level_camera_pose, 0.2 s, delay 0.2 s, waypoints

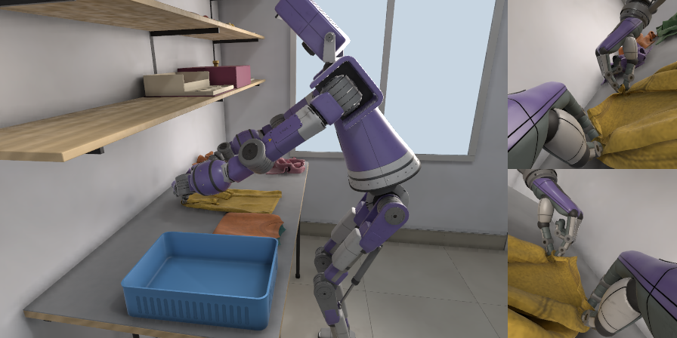R -282 544 1384, -34 91 -24, -74 -42 -53, 0, tips 16 39 123, 16 55 124, 6 44 65, -10 41 59. L -309 544 1247, -16 90 40, 36 43 -83, 0, tips 15 -39 123, 16 -56 124, 7 -44 65, -10 -41 58. Base. Camera 569, -1 32 95, 100 3 0
R429636596466591476426458447000t500500500i500500500m500500500r500500500 L423636562484590540536543417000t500500500i500500500m500500500r500500500 B500500500

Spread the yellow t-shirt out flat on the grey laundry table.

R429635596465591476426458447018t499485502i499514501m500499509r500499507 L423636562483591539536542417018t501515501i499485502m499501508r500502507
